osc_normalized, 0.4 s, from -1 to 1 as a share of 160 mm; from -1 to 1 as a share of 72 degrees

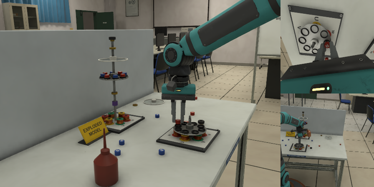R 506 -94 59, 0 0 -100, 93 38 0, 17. Camera 152 695 358, 53 -82 -23, -84 -54 -2

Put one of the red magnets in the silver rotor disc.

[-0.009, -0.006, -0.020, 0.000, 0.000, 0.000, 0.80]
